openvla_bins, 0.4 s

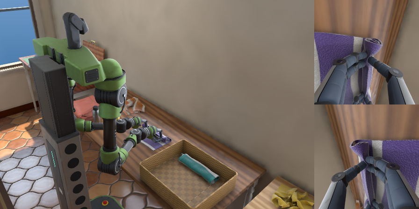R 21 230 1825, 54 39 75, -54 84 -6, 0, tips 0 -8 144, 12 7 146, -12 7 146. L -86 173 1926, 53 39 75, 54 -84 6, 2, tips 0 11 145, 12 -8 146, -12 -9 146. Base. Camera 1920, 1 -88 -48

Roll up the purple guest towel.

124 130 126 102 113 155 34 128 118 131 128 136 130 128 136 130 124 130 125 102 113 154 35 128 138 131 128 120 130 128 120 130 128 128 128
